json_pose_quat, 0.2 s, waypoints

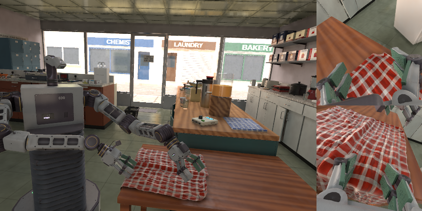R 658 263 780, 52 67 -53, 79 -61 0, 66. L 914 452 834, 78 22 -59, 26 -96 -1, 100. Camera 1437 -129 1295, -80 56 -21, 56 83 5
{"right": {"position": [0.658, 0.263, 0.780], "rotation": [0.213, -0.787, -0.384, -0.434], "gripper": 0.066}, "left": {"position": [0.914, 0.452, 0.834], "rotation": [0.065, -0.884, -0.116, -0.448], "gripper": 0.100}}

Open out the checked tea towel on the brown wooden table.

{"right": {"position": [0.658, 0.261, 0.774], "rotation": [0.211, -0.787, -0.385, -0.433]}, "left": {"position": [0.839, 0.477, 0.840], "rotation": [0.086, -0.886, -0.177, -0.419]}}
